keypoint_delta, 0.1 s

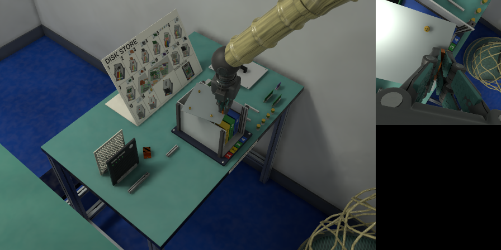R 129 955 878, 8 98 16, 90 0 -44, 6. Base. Camera 1187, 0 77 64, 100 0 0

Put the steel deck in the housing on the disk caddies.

R510505515515498500501498499 B500500500
